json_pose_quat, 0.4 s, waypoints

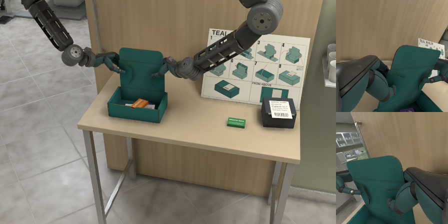R 125 -15 949, -18 75 -64, 94 33 12, 6, tips 15 40 121, 21 61 123, 5 60 123, -12 62 122. L 104 109 948, 7 -78 -63, -99 0 -11, 2, tips 15 -42 120, 20 -60 123, 4 -59 122, -13 -61 121. Base. Camera -1166 -656 1807, 74 33 -59, 40 -92 -1
{"right": {"position": [0.125, -0.015, 0.949], "rotation": [0.310, -0.502, -0.753, -0.290], "gripper": 0.006, "thumb": [0.015, 0.040, 0.121], "index": [0.021, 0.061, 0.123], "middle": [0.005, 0.060, 0.123], "ring": [-0.012, 0.062, 0.122]}, "left": {"position": [0.104, 0.109, 0.948], "rotation": [0.268, 0.619, -0.656, 0.339], "gripper": 0.002, "thumb": [0.015, -0.042, 0.120], "index": [0.020, -0.060, 0.123], "middle": [0.004, -0.059, 0.122], "ring": [-0.013, -0.061, 0.121]}, "base": [0.000, 0.000, 0.000]}

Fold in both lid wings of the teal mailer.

{"right": {"position": [0.128, -0.006, 0.949], "rotation": [0.310, -0.503, -0.752, -0.292], "gripper": 0.000, "thumb": [0.017, 0.056, 0.114], "index": [0.020, 0.049, 0.120], "middle": [0.005, 0.057, 0.122], "ring": [-0.012, 0.060, 0.122]}, "left": {"position": [0.109, 0.101, 0.947], "rotation": [0.269, 0.612, -0.662, 0.339], "gripper": 0.000, "thumb": [0.017, -0.055, 0.116], "index": [0.020, -0.048, 0.120], "middle": [0.004, -0.056, 0.122], "ring": [-0.013, -0.058, 0.121]}, "base": [0.000, 0.000, 0.001]}
